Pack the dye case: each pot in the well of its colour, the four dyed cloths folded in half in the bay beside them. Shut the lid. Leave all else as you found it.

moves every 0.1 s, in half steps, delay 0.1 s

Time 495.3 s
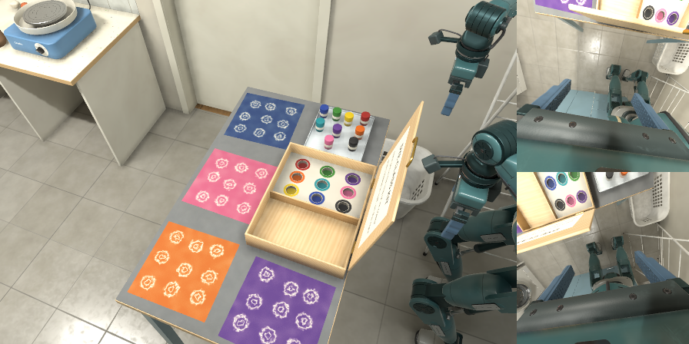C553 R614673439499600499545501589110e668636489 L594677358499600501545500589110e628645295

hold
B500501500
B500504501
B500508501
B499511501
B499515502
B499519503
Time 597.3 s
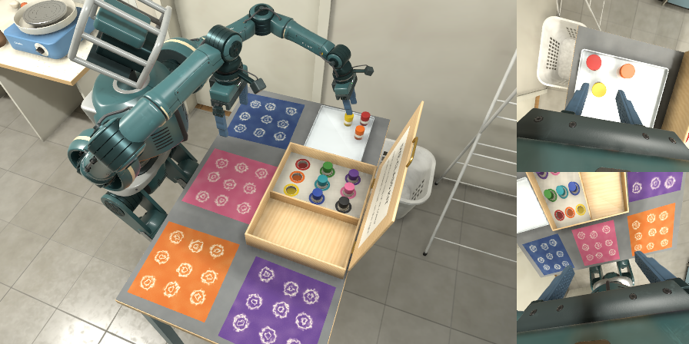C553 R477673429501600501461501408110e426637376 L574748512532594486461500408050e494687561

L501542504502500501500
L499538502
L500532500
L498528499
L500522500
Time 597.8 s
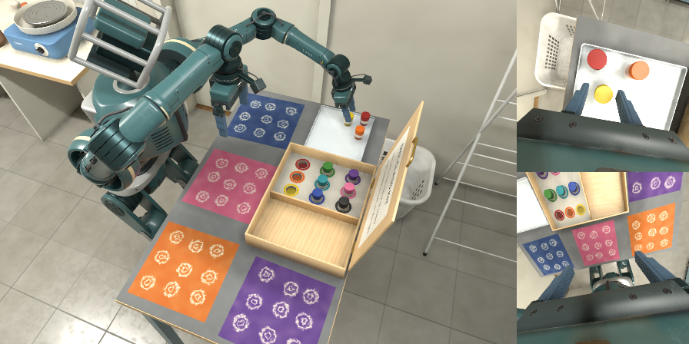C553 R477673429501600501461501408110e426637376 L575759513531594487461500408050e495690560

L500518500
L500512500
L500506500
hold
L500502500
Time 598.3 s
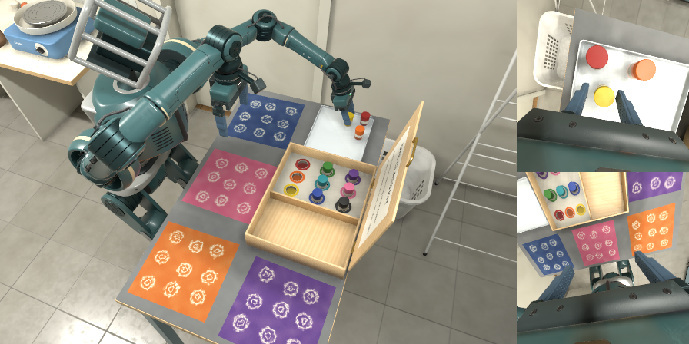C553 R477673429501600501461501408110e426637376 L575762513531594487461500408050e496691559

L500502500500500500474
L500500500
hold
hold
hold
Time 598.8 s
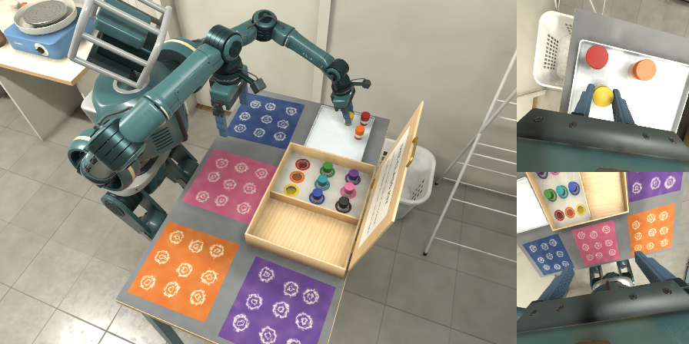C553 R477673429501600501461501408110e426637376 L575762513531594487461500408032e496691559

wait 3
L500496500
L500492500
L500486500
L500480500
L500470500
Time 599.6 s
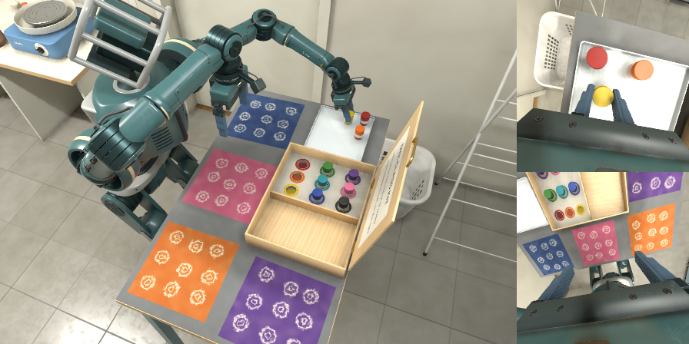C553 R477673429501600501461501408110e426637376 L575760513531594487461500408032e496691559

L500464500
L501456498
L501450498
L499442497
L496438492
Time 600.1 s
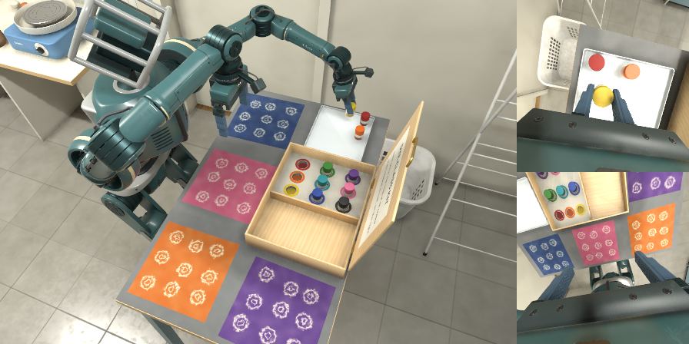C553 R477673429501600501461501408110e426637376 L575749513531594487461500408032e495688561

L483442474
L468452454e496474499
L456474440e499478496
L449494430e502486492
L443506426
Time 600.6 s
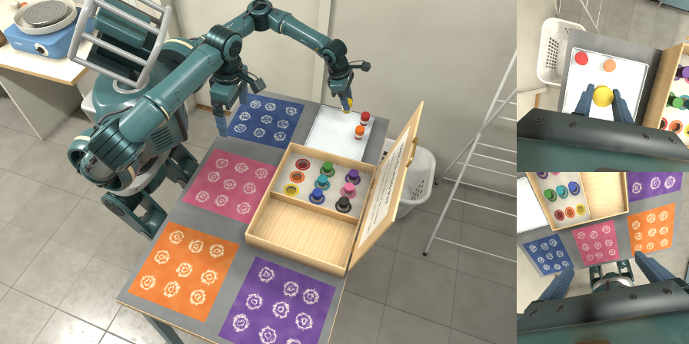C553 R477673429501600501461501408110e426637376 L567737503532594487461501408032e494682561

L442508423
L442506423
L444506424
L442506423
L442506423497500501500e519486460
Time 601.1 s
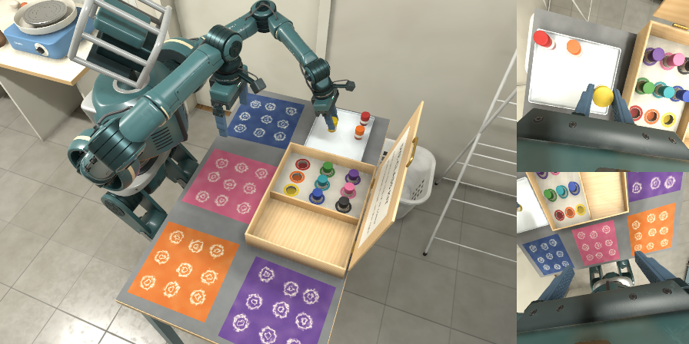C553 R477673429501600500461501408110e426637376 L552739482532594487461501408032e497680555

L443504426e517482457
L443504426
L445506428
L448506431
L449504434
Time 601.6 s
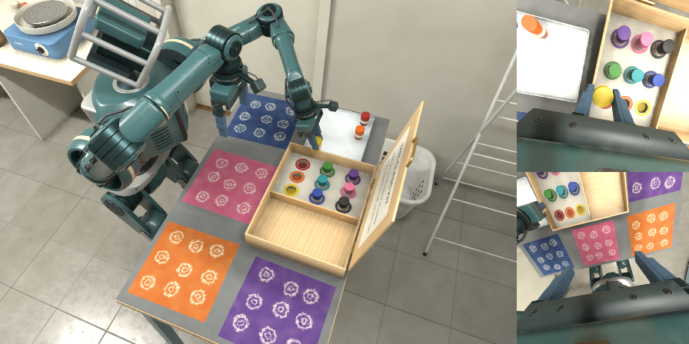C553 R477673429501600500461501408110e426636376 L537741462531594487461500408032e502677543

L452504439
L457504443e509488444
L460504446
L462504448
L462504453
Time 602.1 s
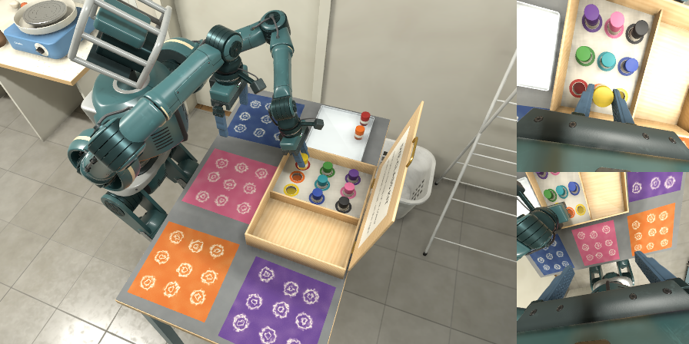C553 R477673429501600500461501408110e426637376 L525742446532594487461500408032e506674528

L467508456
L472514462
L477522472
L485528481
L492532491
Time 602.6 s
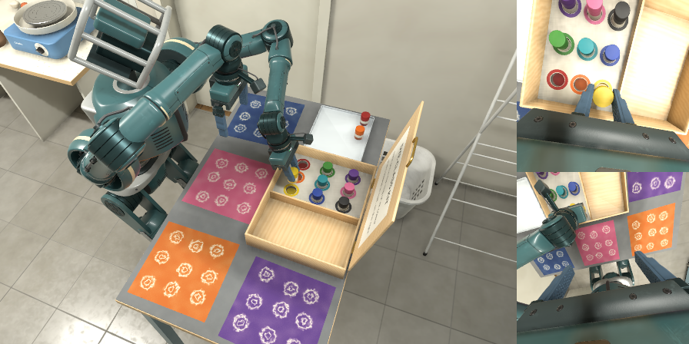C553 R477673429501600501461501408110e426637376 L517746436532594487461500408032e507675516

L497532497
L499526497
L498524499
L499520502
L502514501
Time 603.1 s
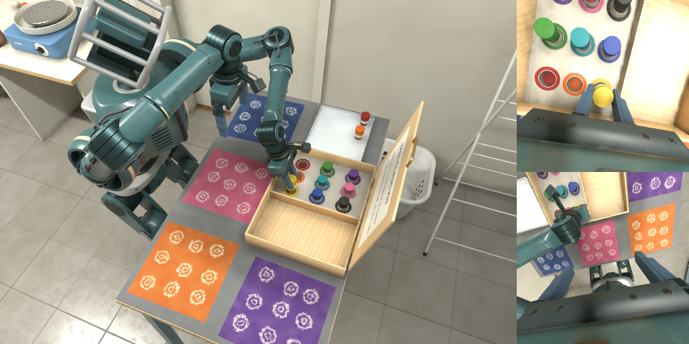C553 R477673429501600501461501408110e426637376 L516754435532594487461500408032e508679514

L500508500
L500506500
hold
L500500500
hold
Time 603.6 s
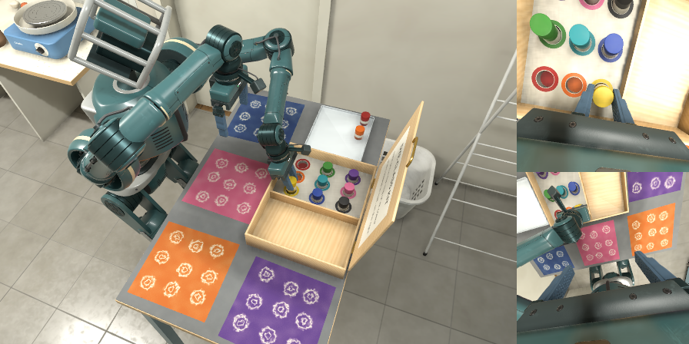C553 R477673429501600501461501408110e426637376 L516755435531594487461500408032e508681513

hold
L500502500
L500504500
L500508500
L500510500
L500510500
L499510502
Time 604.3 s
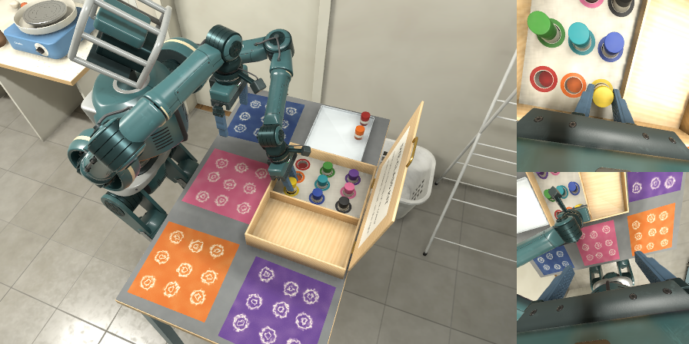C553 R477673429501600501461501408110e426637376 L516757435531594486461500408032e508682513

L499512502
L500512500
L500508500
L500506500
L500506500
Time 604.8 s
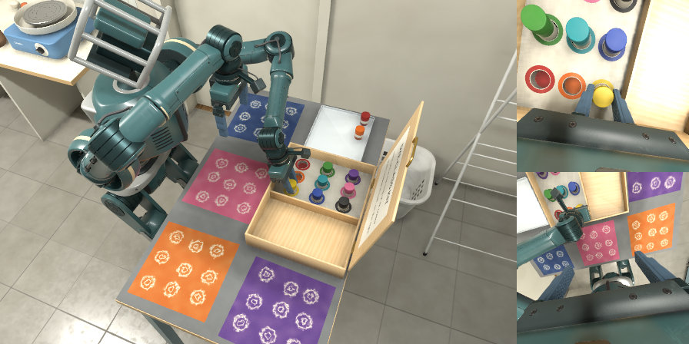C553 R477673429501600501461501408110e426637376 L516760435532594487461500408032e508683513

L500506500
L498504499
L498504499
L500506500
L500500500
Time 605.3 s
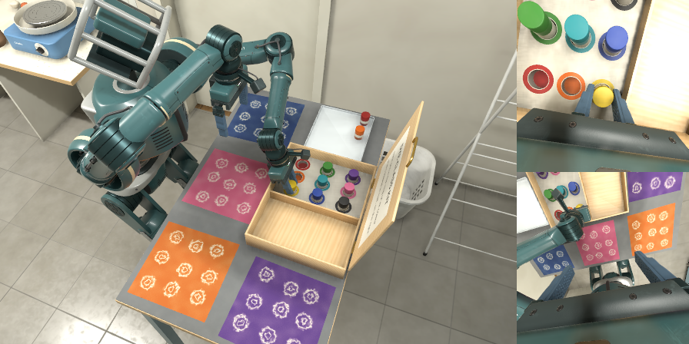C553 R477673429501600501461501408110e426637376 L516761435532594487461500408032e508684512

hold
hold
hold
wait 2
L500500500500500500510
L500500500500500500508
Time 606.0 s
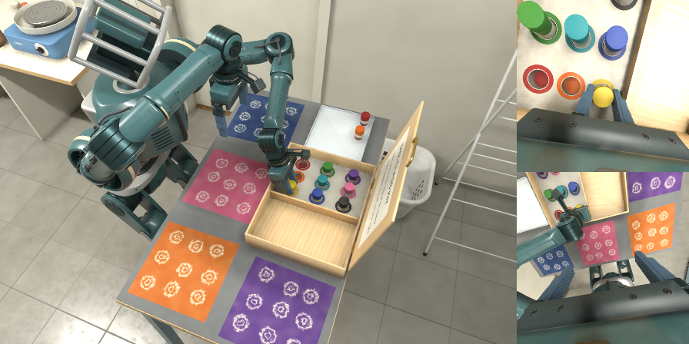C553 R477673429501600501461501408110e426637376 L516761435531594487461500408032e508684512

hold
hold
hold
hold
hold
hold
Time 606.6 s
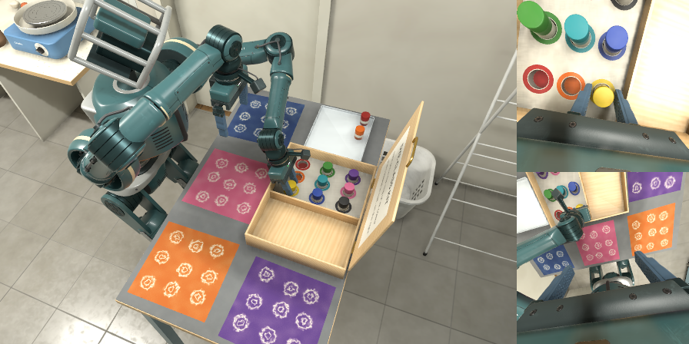C553 R477673429501600501461501408110e426637376 L516761435531594487461500408040e508684512

hold
L500498500
L500494500
L500486500
L500480500
L500474500
L502468501
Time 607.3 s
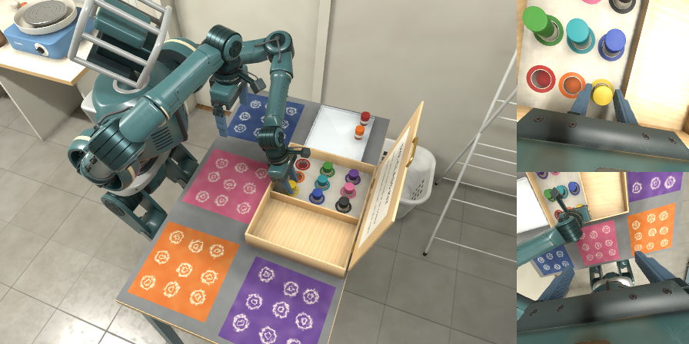C553 R477673429501600501461501408110e426637376 L516758435531594486461500408040e508682513

L502460501
L504456501
L512454510
L523454520
L538470533
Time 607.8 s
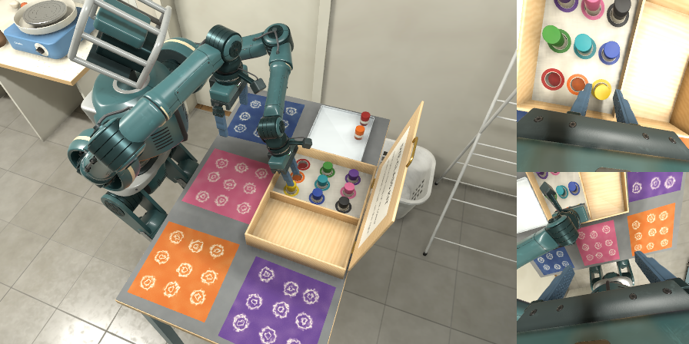C553 R477673429501600501461501408110e426637376 L517747436532594486461500408040e507677516

L551486545500500500511
L559498554
L565500560
L567502561
L570504564e492506548
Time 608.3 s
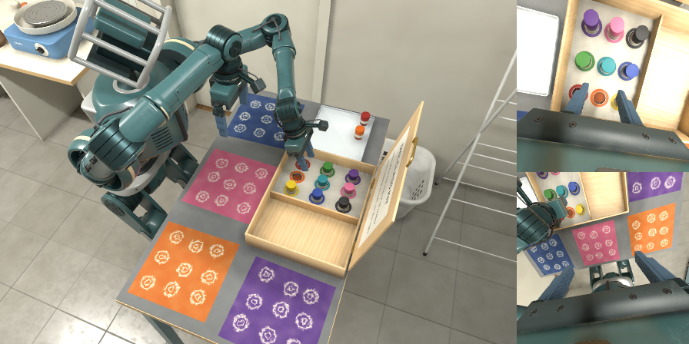C553 R477673429501600501461501408110e426637376 L531743448531594486461500408051e506677529

L570504564
L572502564
L572502566
L570502566503500499500
L568502563
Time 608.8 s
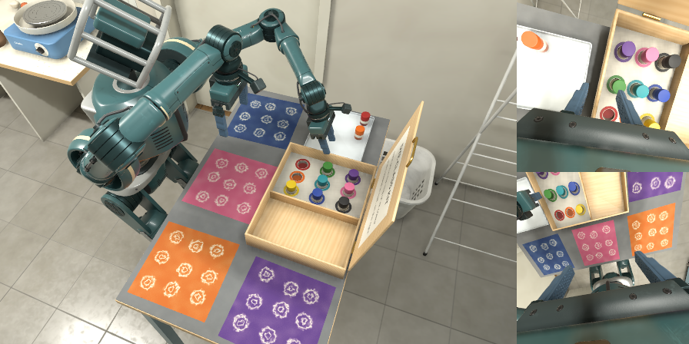C553 R477673429501600501461501408110e426637376 L550743466531594486461499408051e503680542

L567502561
L564502558
L562500557
L557500551
L554502548
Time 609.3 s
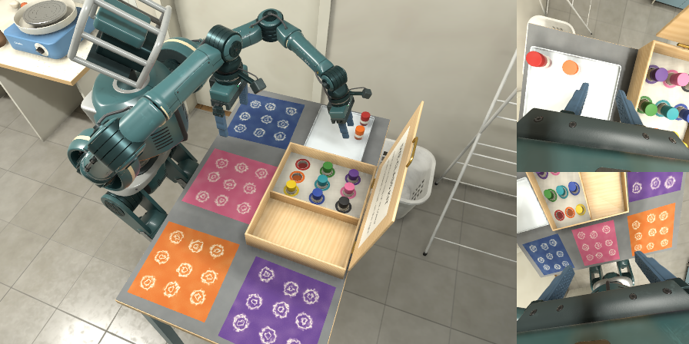C553 R477673429501600501461501408110e426637376 L567744482531594487461500408051e502684547

L549506545
L544508541
L536522534e502508494
L526534525501498498500
L515540513
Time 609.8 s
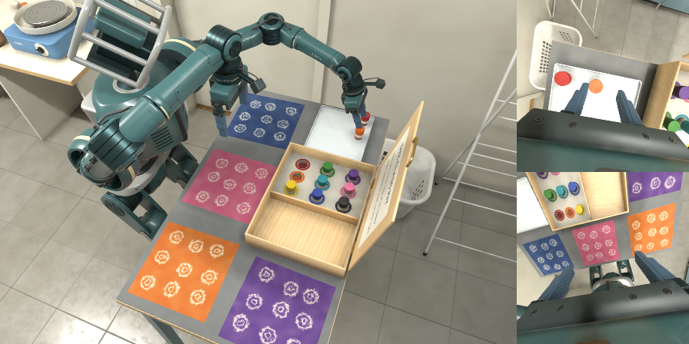C553 R477673429501600501461501408110e426637376 L580746494531594487461500408051e503687546

L505542506
L501538503
L500534500
L500528500
L500526500
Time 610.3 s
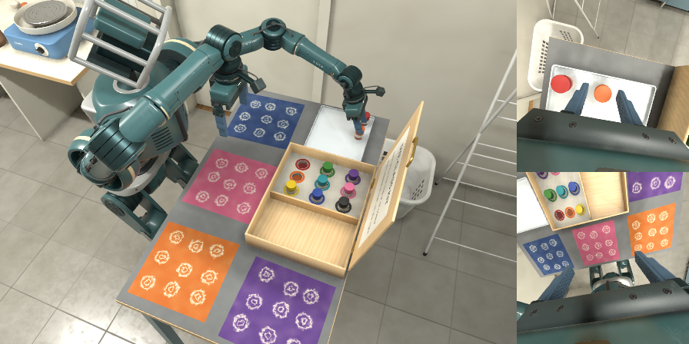C553 R477673429501600501461501408110e426637376 L582757495532594487461500408051e504691545

L500520500
L498516499
L500510500
L500506500
hold
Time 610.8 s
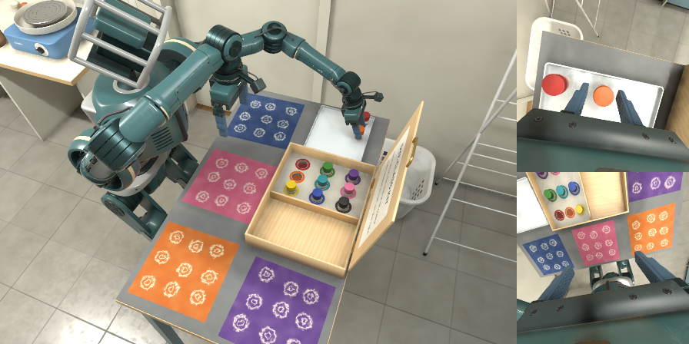C553 R477673429501600501461501408110e426637376 L582762495532594487462500408051e504693544

hold
L500500500500500500473
hold
hold
hold
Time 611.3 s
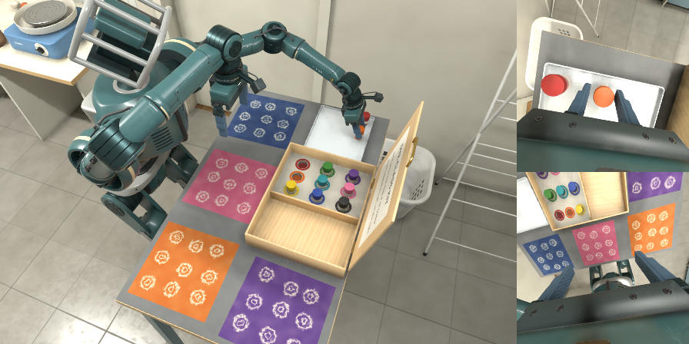C553 R477673429501600501461501408110e426637376 L582762495532594487462500408040e504694544

hold
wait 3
L500496500
L500490500
L500482500
L500474500
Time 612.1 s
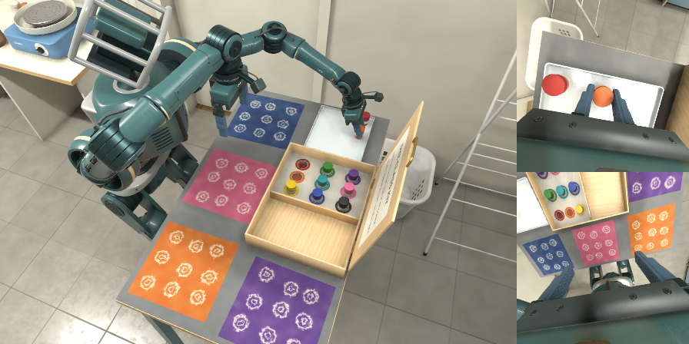C553 R477673429501600501461501408110e426637376 L582761495532594487461500408032e504693544

L500466500
L500458500
L501448498
L499442497
L492434491
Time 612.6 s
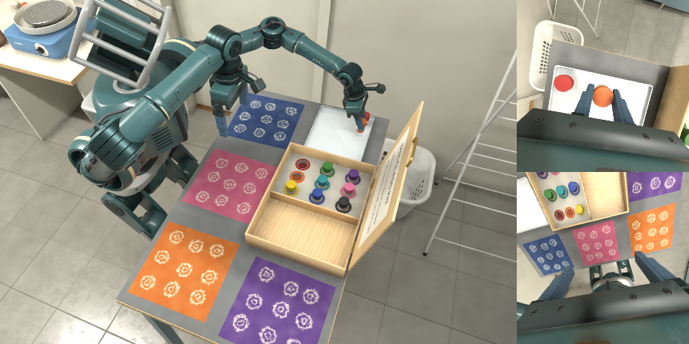C553 R477673429501600501461501408110e426637376 L582751495532594487461500408032e503689545

L478434483e494466506
L456452465e490468512
L438472449e493476508
L429490445e494482506
L424498441499500502500
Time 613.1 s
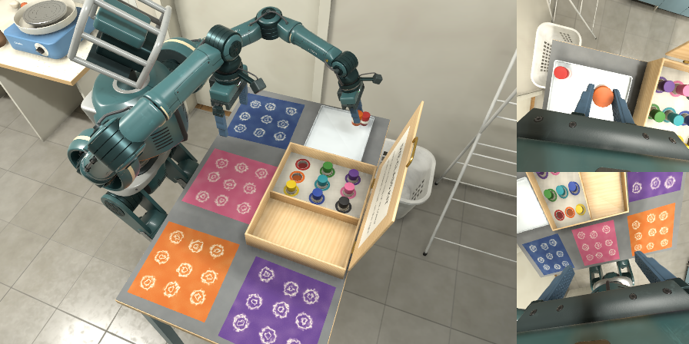C553 R477673429501600501461501408110e426637376 L573737488532594487462501408032e501682548

L424500441
L424498441
L424498441
L424500441
L426500441
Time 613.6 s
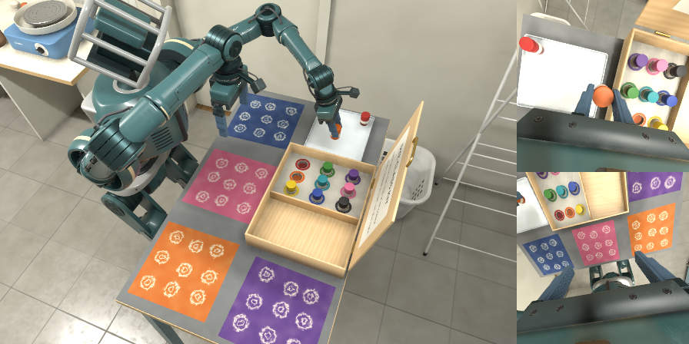C553 R477673429501600501461501408110e426637376 L553737472532594487462501408032e501678546

L429498445
L431498447e507480464
L436500451
L439500454
L446502458
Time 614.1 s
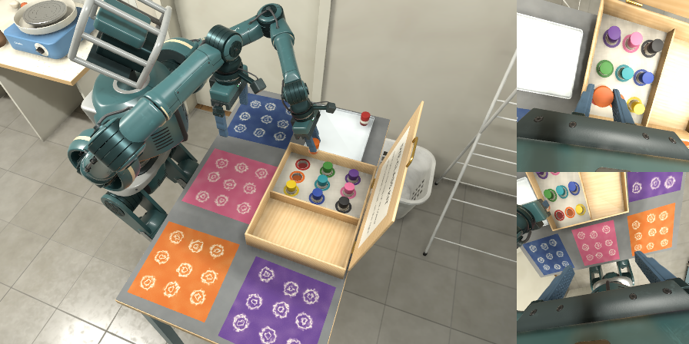C553 R477673429501600501461501408110e426637376 L534737458532594488462501408032e503674538

L454512465
L461526471499502502500
L474538482
L486544491
L497542497
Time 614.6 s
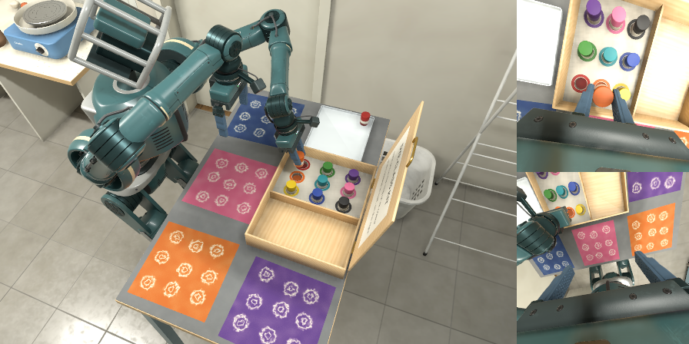C553 R477673429501600501461501408110e426637376 L522742449531594487461500408032e505675530

L500538500
L500532500
L500528500
L500522500
L500516500
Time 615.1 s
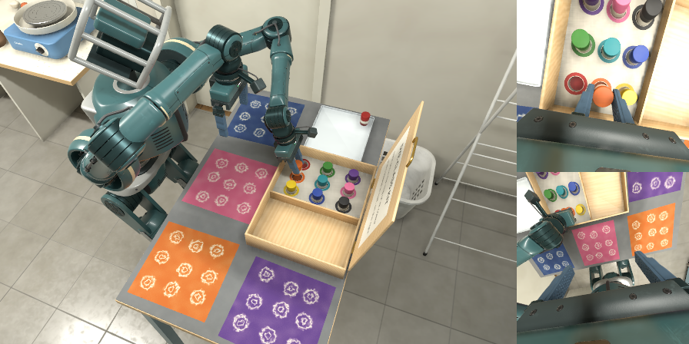C553 R477673429501600501461501408110e426637376 L522752448531594487461500408032e507680528

L500510500
L500506500
hold
hold
hold
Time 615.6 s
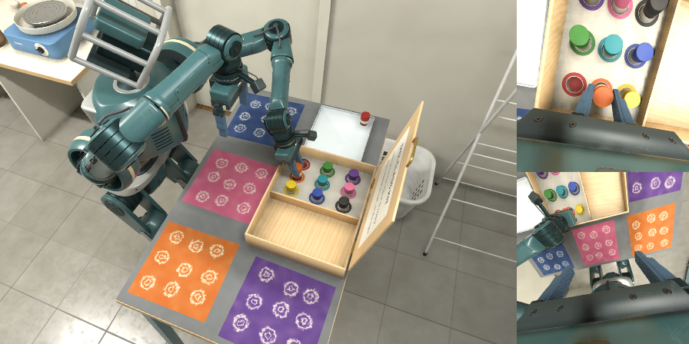C553 R477673429501600501461501408110e426637376 L522755448531594487461500408032e507681527

L497502501
L497506501e500498494
L499510502e501500498
L500510500e501500498
L500512500
L500512500
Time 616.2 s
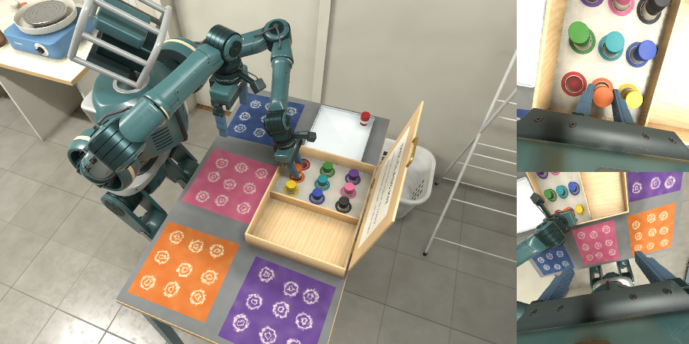C553 R477673429501600501461501408110e426637376 L522757448531594487461500408032e507681527

L500512500
L500510500
L497510501
L497508501
L497508501
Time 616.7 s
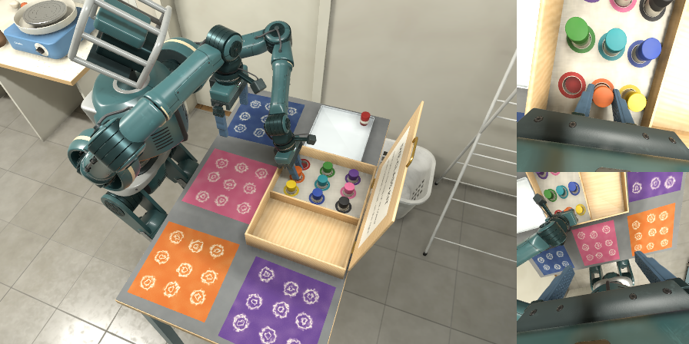C553 R477673429501600501461501408110e426637376 L522759448532594487461500408032e508683526

L497506501
L497506501
L497506501
L500498500500500500500
hold
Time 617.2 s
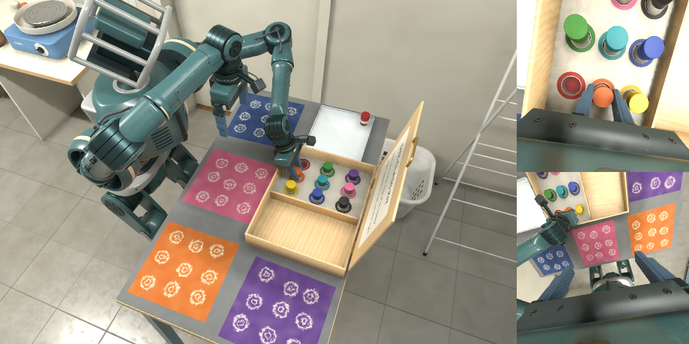C553 R477673429501600501461501408110e426637376 L522761448532594487461500408032e508683526

hold
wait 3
L497500501500500500510
L497500501500500500508
hold
hold
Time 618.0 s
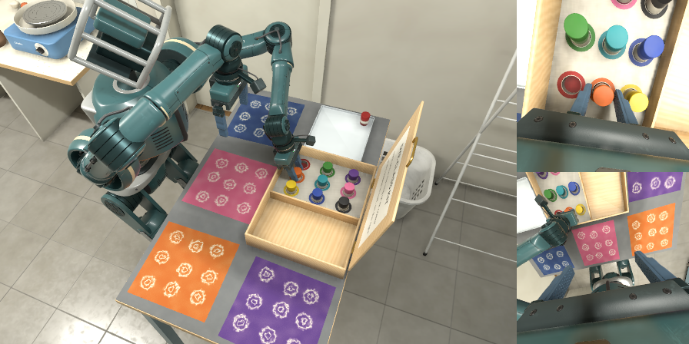C553 R477673429501600501461501408110e426637376 L522761448532594487461500408042e508683526

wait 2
L500498500
L500494500
L500488500
L500482500
L500476500
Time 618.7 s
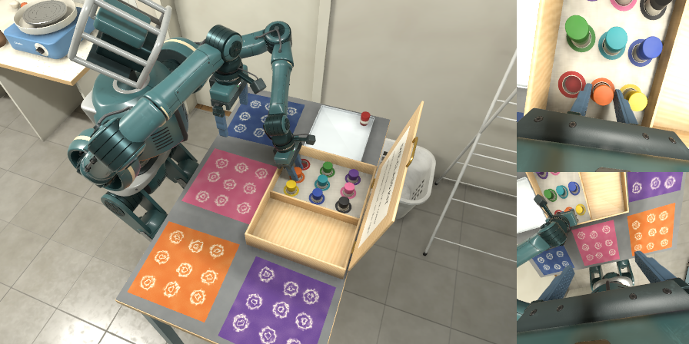C553 R477673429501600501461501408110e426637376 L522759448532594487461500408040e508683527

L503468499
L503462499
L502458501
L508454507
L518454516
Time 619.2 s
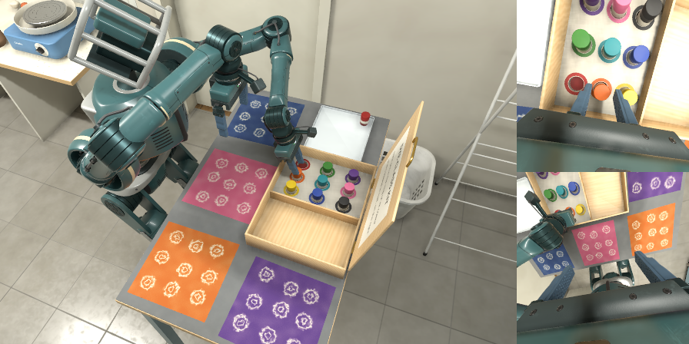C553 R477673429501600501461501408110e426637376 L522750449532594487461500408040e507679528

L533466529
L544482541
L554494550
L559500554500498500510
L563504559e487506542
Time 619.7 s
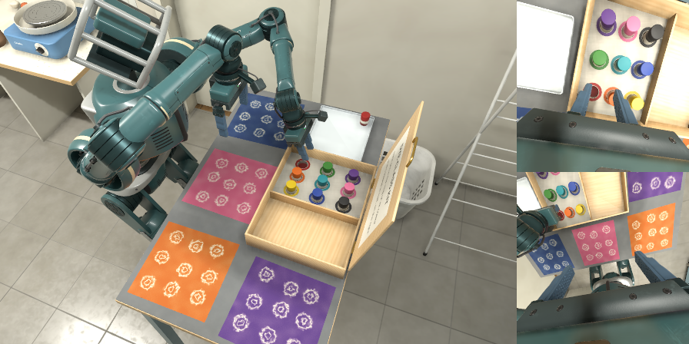C553 R477673429501600501461501408110e426637376 L531743457532594487461500408040e504677538

L568504563
L568502563
L568502565
L568502565
L568502565
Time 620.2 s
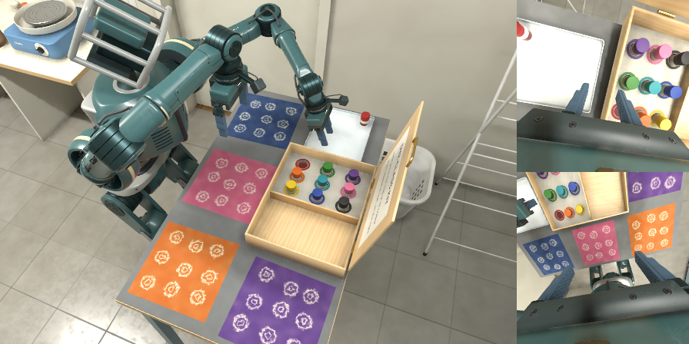C553 R477673429501600501461501408110e426637376 L549743474532594487462500408050e500680549

L568502563
L568502563
L565502560
L563500559e500500500
L559502558503500499500e504502495
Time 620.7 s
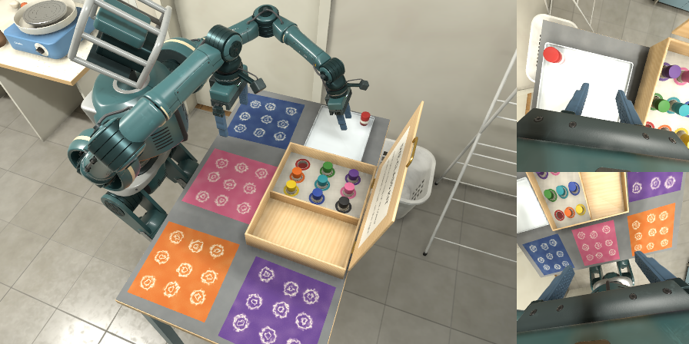C553 R477673429501600501461501408110e426637376 L567743491531594486461499408050e499684553

L557500553
L554502550
L549500545
L537504535
L528506523e507520490
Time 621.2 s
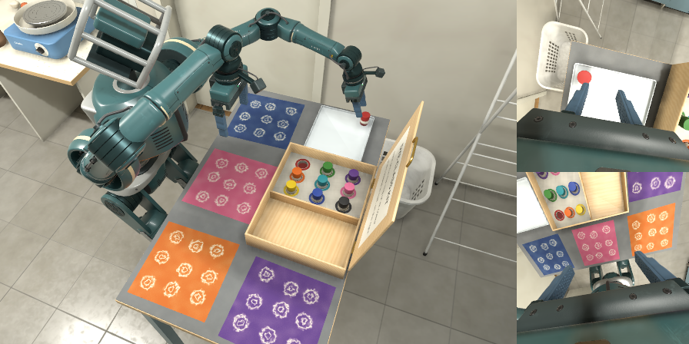C553 R477673429501600501461501408110e426637376 L582744505531594487461500408050e500686551

L520508517e505546497
L511506512e502540501
L503502509e499518504
hold
hold
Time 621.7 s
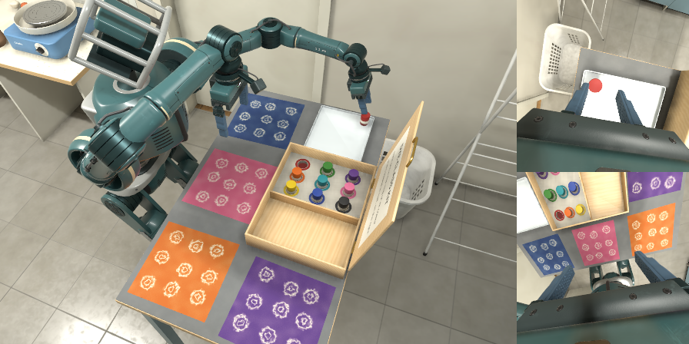C553 R477673429501600500461501408110e426637376 L587745510532594487461500408050e501693550

L502504501500496500500
L506506506500494500500
L510512509500488500500
L513518512500482500500
L511528512500478500500
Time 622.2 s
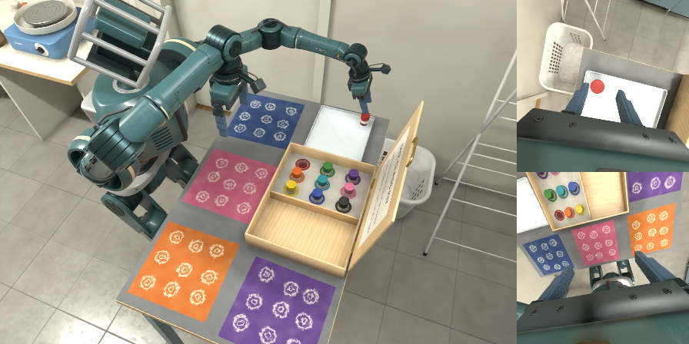C553 R477673429501600501461501408110e426637376 L588746511532594488466500406050e502694549

L507536511500476500500
L505540506502480501500
L503538503502484501500
L500534500
L499530502
